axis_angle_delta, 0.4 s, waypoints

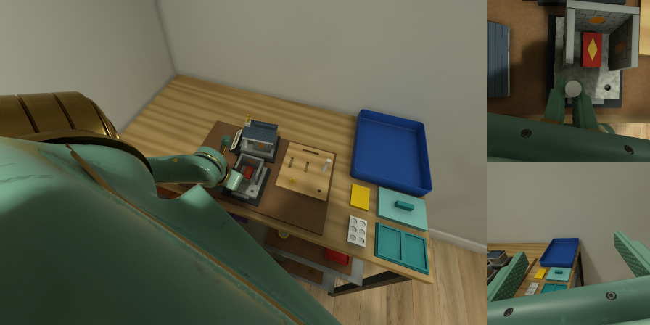R 357 -467 475, 79 61 -7, 61 -79 9, 110. L 302 328 81, 44 12 -89, 26 -97 0, 10. Base. Head 46 55. Camera 81 52 669, 40 41 -82, 71 -70 0

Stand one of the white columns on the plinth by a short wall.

right position: -0.1 0.0 0.0
left position: -0.1 -0.1 -1.0; rotation: -0.69 -0.14 0.71 0.2; gripper: 0.0
base: 0.0 0.0 -0.1
